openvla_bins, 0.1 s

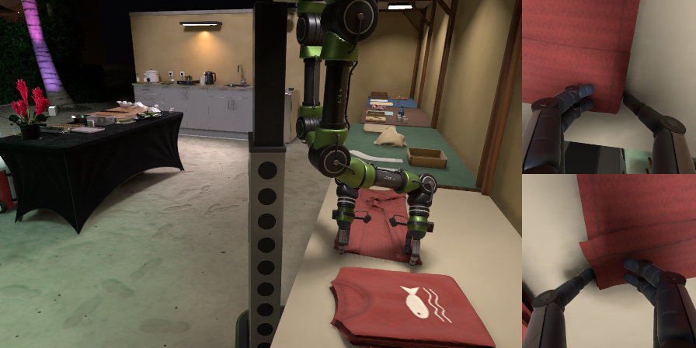R 500 271 1169, 1 92 38, 30 -37 88, 40, tips 0 -29 145, 12 28 146, -12 28 146. L 283 248 1230, 1 92 38, -30 37 -88, 41, tips 0 29 145, 12 -29 146, -12 -29 146. Base. Camera 1448, 1 -95 -32

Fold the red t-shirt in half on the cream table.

128 128 129 128 128 128 8 128 132 126 128 124 127 128 124 127 129 128 129 128 128 128 34 128 124 126 128 131 127 128 131 127 128 128 128
